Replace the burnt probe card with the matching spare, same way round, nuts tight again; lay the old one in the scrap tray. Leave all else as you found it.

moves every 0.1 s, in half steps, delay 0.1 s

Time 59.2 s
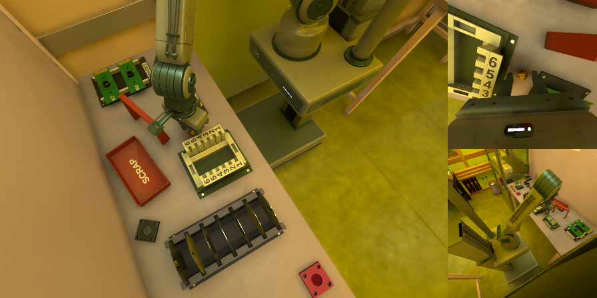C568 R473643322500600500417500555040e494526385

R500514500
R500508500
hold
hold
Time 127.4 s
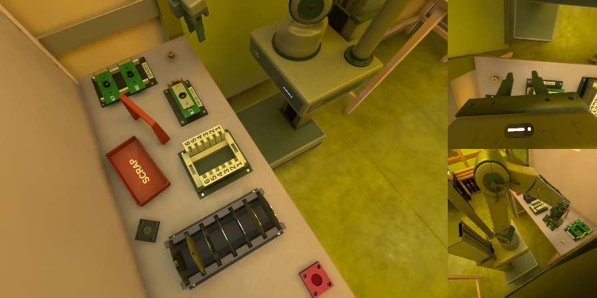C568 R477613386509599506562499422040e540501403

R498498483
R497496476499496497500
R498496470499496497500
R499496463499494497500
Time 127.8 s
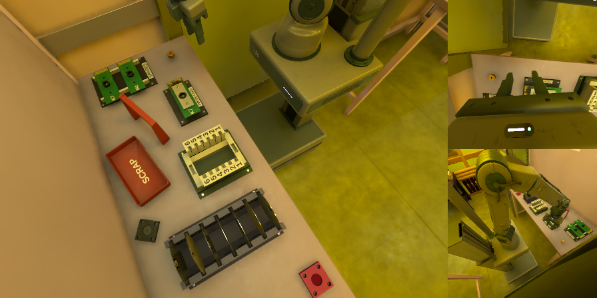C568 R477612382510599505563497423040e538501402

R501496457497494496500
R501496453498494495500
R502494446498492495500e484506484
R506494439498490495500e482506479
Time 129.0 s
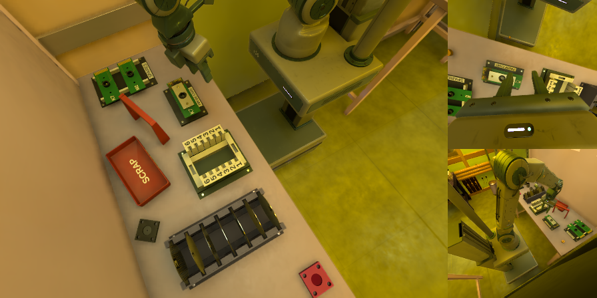C568 R485609343522597509576489436040e527506389

R552496412507486492500e496514445
R560496414507486492500e501514444
R569496415506484494500e506514442
R574496417507484495500e512514440
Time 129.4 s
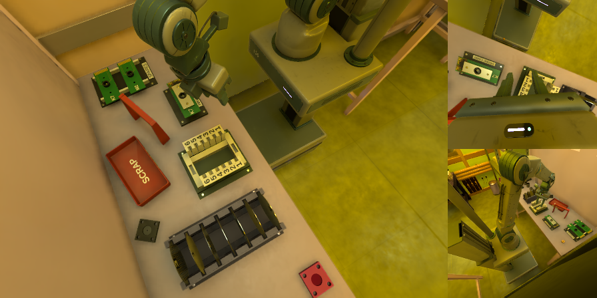C568 R496608325526595516582487444040e526508378

R581496421509484496500e518516437
R586498426509484496500e525518436
R593498430509482496500e533518438
R597498434510482499500e537520440
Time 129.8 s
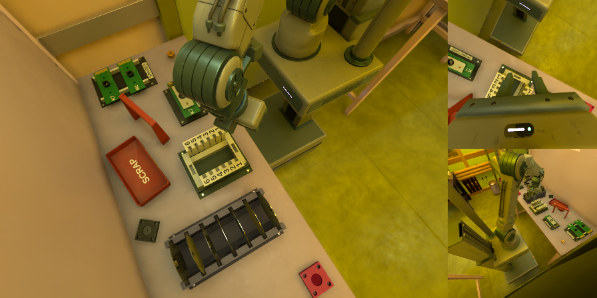C568 R513608309527593525588487454040e530512365

R602500442512482499500e544520444
R605500450511484501500e549518447
R606500455509484500500e554518452
R607498462508484502500e557518458
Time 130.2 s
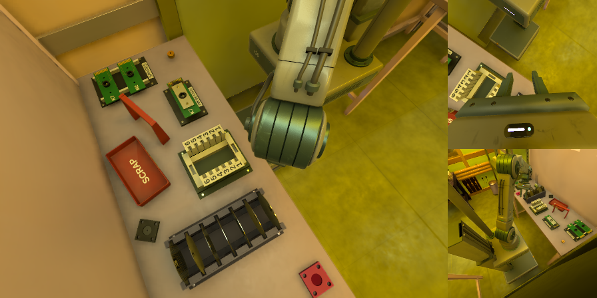C568 R534607296523590536593491465040e539516353

R608498470510482503500e559520462
R608498477510482503500e562520465
R604500481507484504500e564518471
R600500488507486504500e563516477
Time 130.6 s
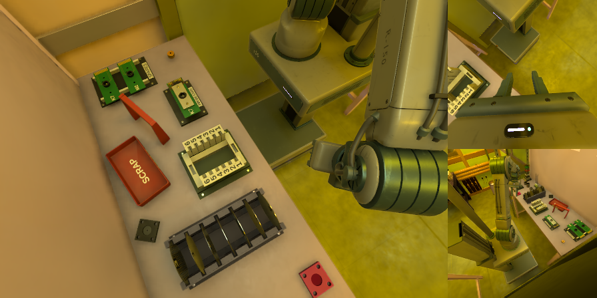C568 R557607290516588545597495476040e552520345

R597500493506486506500e561516481
R592500498506486506500e560516487
R588498502506486506500e558516490
R580498507504488505500e553514495
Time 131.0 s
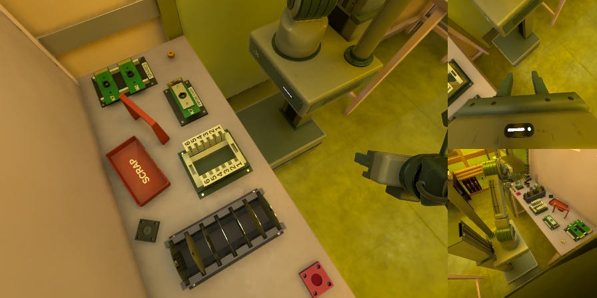C568 R578607288507586550599499487040e565523341

R573500508504488505500e548512496
R565500510503490504500e544512499
R556500510503492504500e538510500
R549498511503492504500e533510502
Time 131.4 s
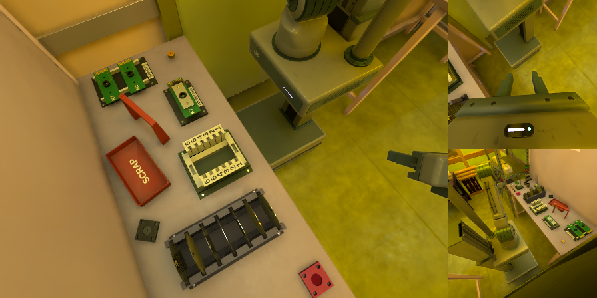C568 R593607290500584554600503495040e575526340

R541500509503494504500e530508500
R532502508501494503500e522506501
R522500505e515504501
R513498505500498500500
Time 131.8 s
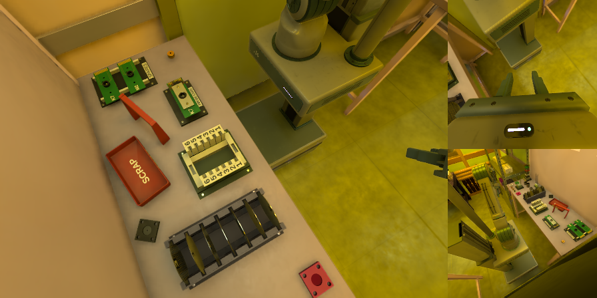C568 R602607292495584555600506501040e581528340

hold
hold
hold
R500500500
R500504500
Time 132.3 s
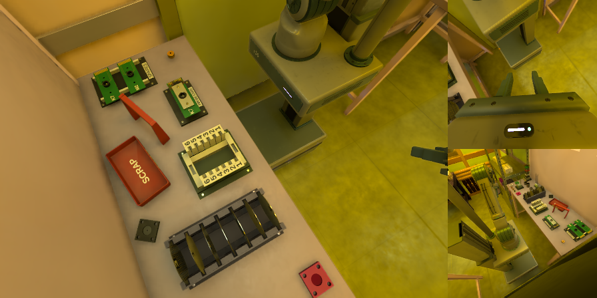C568 R604607293494584555600506501040e582528340

R500512500e501512498
R499520502e500522500
R500526500e500530500
R500530500e500534500
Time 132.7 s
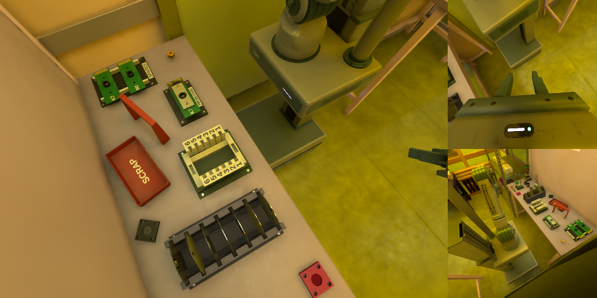C568 R604610293494584555600506501040e583530340

R500538500e500540500
R499546502e501544498
R499552502e501546498
R500554500e502548496
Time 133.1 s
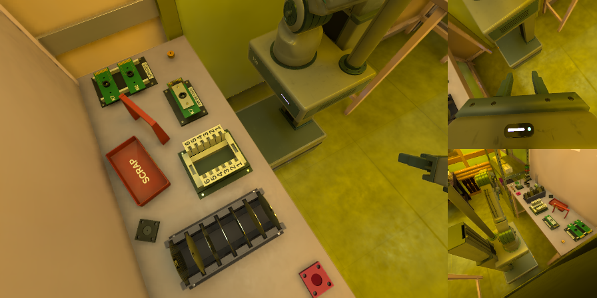C568 R604618293494584555600506501040e583538340

R500552500e502548496
R500544500e501544498
R499540502e500542500
R500542500e500544500
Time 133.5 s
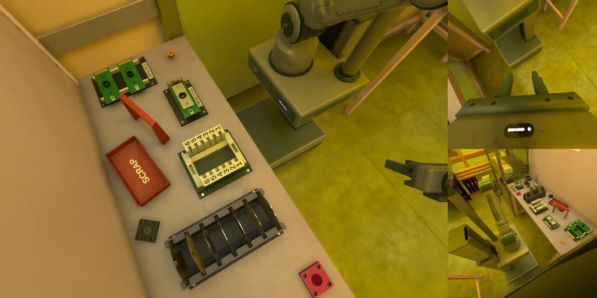C568 R604629293494583555600506501040e583548340

R500544500e500546500
R500544500e500546500
R500544500e500546500
R500546500e501546498
